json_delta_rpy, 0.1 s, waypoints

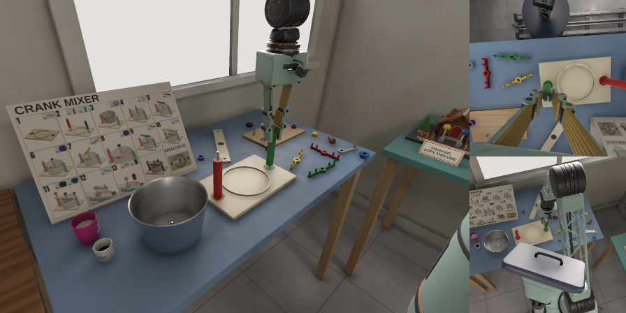R 610 182 142, 0 0 -100, -12 99 0, 24. Base. Camera -10 607 488, 78 -37 -51, -41 -91 3

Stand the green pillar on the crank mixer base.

{"arm": {"position": {"x": 0.0, "y": 0.0, "z": -5.0}, "rotation": {"roll": 0.0, "pitch": -0.1, "yaw": 0.0}, "grip": 0.07}, "base": {"forward": -0.3, "left": 0.7, "turn_left": 0.0}}
